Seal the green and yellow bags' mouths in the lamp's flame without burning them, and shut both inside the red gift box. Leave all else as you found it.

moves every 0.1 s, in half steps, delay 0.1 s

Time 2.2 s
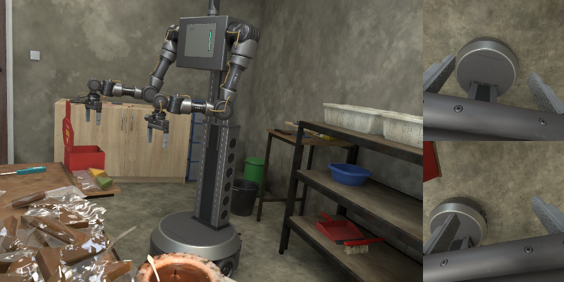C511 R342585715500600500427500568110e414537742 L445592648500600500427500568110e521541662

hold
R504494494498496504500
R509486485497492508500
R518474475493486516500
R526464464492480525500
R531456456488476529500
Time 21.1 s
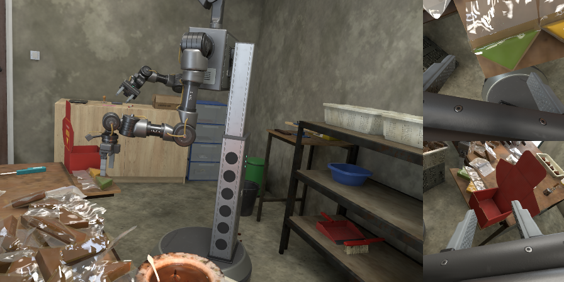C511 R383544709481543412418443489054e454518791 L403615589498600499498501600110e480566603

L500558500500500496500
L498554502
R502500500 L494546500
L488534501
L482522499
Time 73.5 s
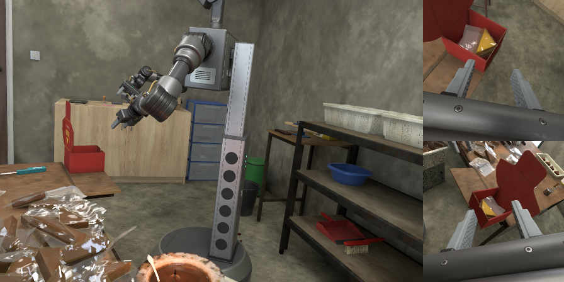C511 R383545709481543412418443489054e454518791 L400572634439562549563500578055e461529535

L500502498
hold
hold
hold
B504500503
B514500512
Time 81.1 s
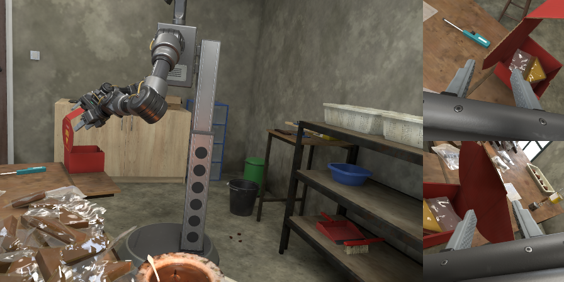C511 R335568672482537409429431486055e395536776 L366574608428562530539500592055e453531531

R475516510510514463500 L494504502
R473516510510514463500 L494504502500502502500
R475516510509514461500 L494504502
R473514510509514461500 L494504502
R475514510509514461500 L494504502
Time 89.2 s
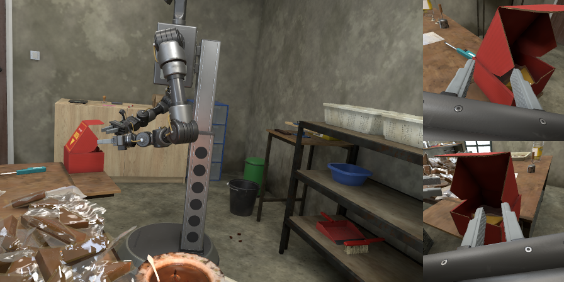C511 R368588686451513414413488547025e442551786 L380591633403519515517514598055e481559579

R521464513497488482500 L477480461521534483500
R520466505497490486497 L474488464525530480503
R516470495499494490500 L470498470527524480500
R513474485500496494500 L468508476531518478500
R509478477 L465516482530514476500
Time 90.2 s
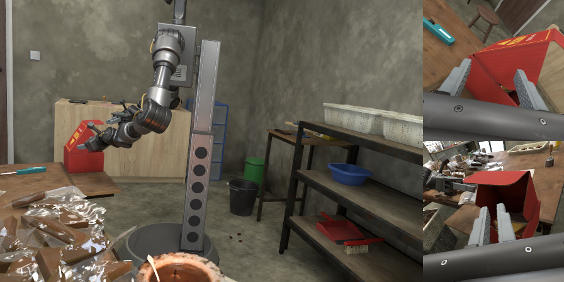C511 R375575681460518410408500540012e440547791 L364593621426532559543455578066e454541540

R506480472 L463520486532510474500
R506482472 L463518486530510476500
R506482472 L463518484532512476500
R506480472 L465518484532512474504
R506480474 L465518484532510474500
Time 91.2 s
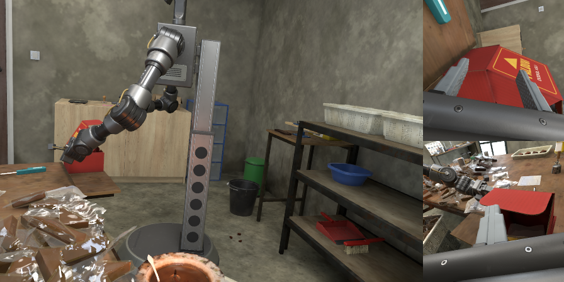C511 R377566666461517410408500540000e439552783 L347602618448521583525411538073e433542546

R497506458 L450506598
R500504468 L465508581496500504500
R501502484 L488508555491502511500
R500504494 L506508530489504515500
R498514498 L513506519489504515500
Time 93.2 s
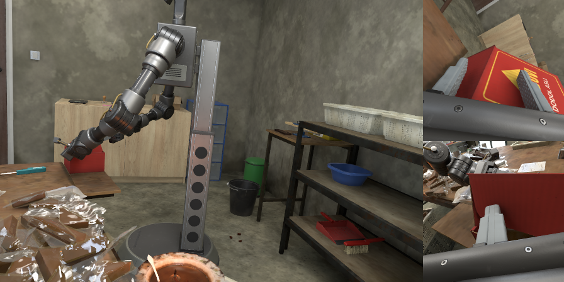C511 R371595655461517410408500540000e435560764 L341605640449520583549427548076e423549560

R504520504 L504504504491502511500e496496496
R504520504 L506504504493504511500
R504520502 L504504504493504513500
R507516508 L506504506493504513500
R509510515 L506504506491504511500
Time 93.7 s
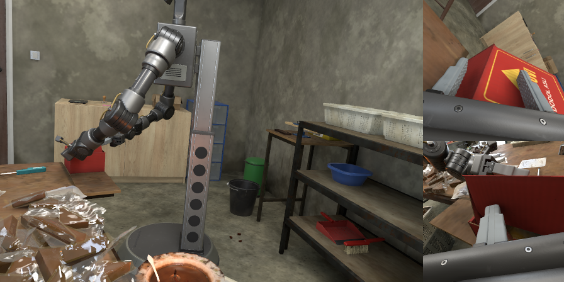C511 R372601656461517410408500540000e436561763 L342605641448520583558436551076e422549560

R518500535 L506504506493504511500
R526488558 L504506504493504511500
R531482572e527474570 L504506504493502511500
R531482570 L504504504493502511500
R525486550 L504502504491504511500
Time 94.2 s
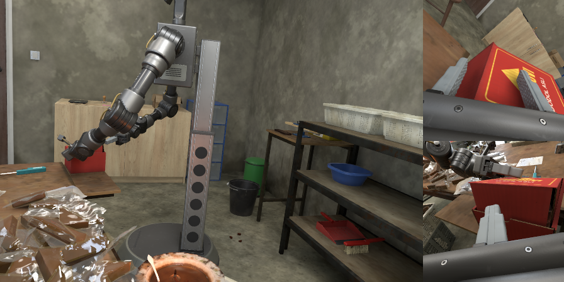C511 R377599667461518410408500540000e441558772 L343606642448520583563444553076e422548560

R514492527 L502504502491504513500
L500504502493502513500
hold
hold
L500500500
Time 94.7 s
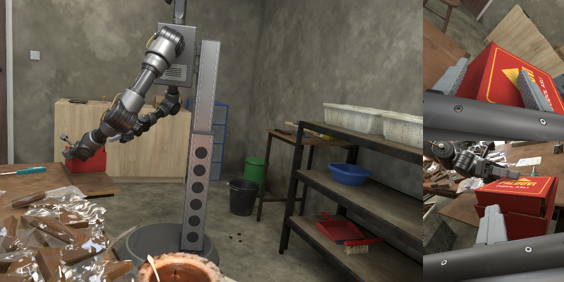C511 R380598672461517410408500540000e443555779 L343607642448520583569451554076e422549561

hold
L500500500498502500500
L502502502496502504500
L502504502493502511500
L504504502493502513500
L502502502493504511500
L502502504495504508500
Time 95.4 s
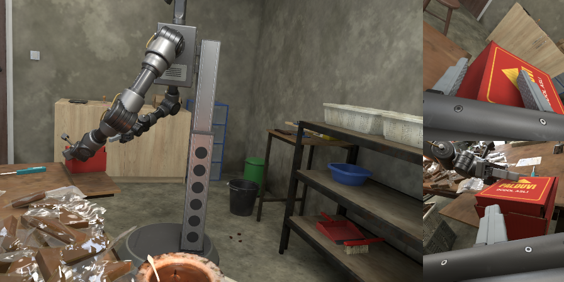C511 R380598672461517410408500540000e443555779 L343607642448520583572457555076e422549561

L500502502495502508500
L502504504495502508500
L502504504493502509500
L502504504493502509500
L502502502495502508500
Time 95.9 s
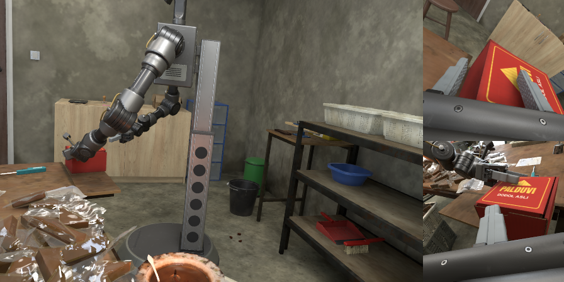C511 R380598672461517410408500540000e443555779 L344608643449521583576465555076e421548561

hold
hold
hold
R502494506500500500510 L501486488500500500503
R507486514500500500520 L504470476500500498512
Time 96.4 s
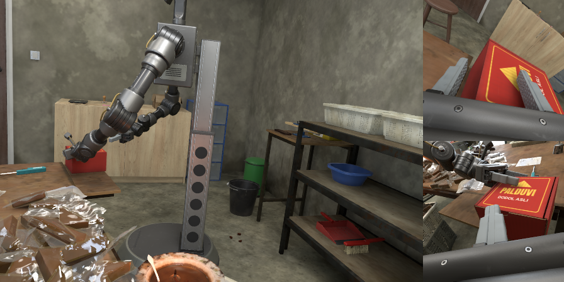C511 R380597673461517410408500540000e443555779 L344608643449521583577468555076e422548560

R508478526504500498500 L511448459496498498500
R506474530510500495540 L525438452490498499516
R500474532521500491534 L545440451480498501500e534446410
R494474530529500488540 L563446456470498504507e540440411
R490476529533500486533 L572452461466496506500e545442421
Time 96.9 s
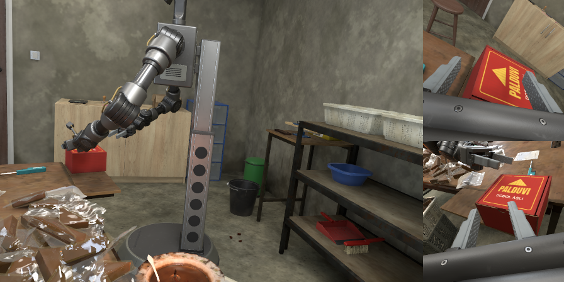C511 R381592679462528412408500540051e444551786 L350596633448529580576474559101e427540546

R490476529533498486540 L572452463464496506506
R492478529533498486528 L568456465466498506500
R490480527529500488523 L562458468470498506503
R491484521523500490500 L548468475476498506500
R495490514516500493500 L533478484484498503500
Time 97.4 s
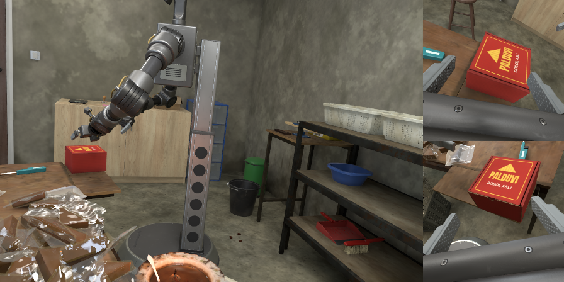C511 R378587686467555423408500540110e433543794 L368584624443548567575497566110e438525528

R497494508510500495500 L517488491490500501500
hold
hold
hold
hold
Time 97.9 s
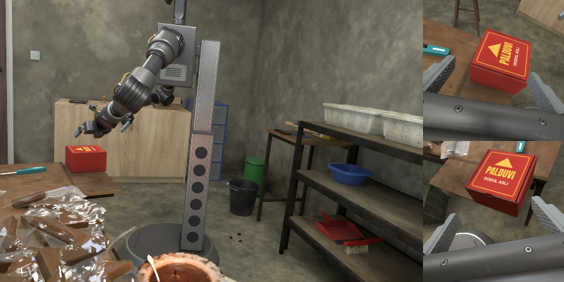C511 R378586687468559426408500540110e431542795 L370583622443550565575500566110e439524527

hold
hold
hold
hold
hold
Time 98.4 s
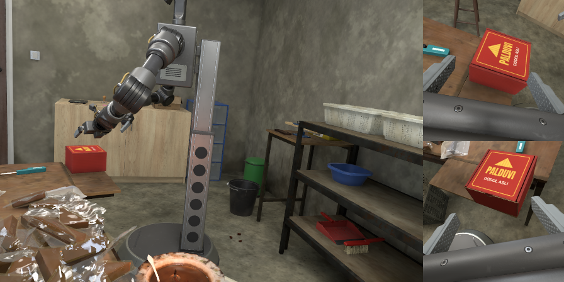C511 R378586687468559426408500540110e430542795 L370583622443550565575500566110e439524527

done
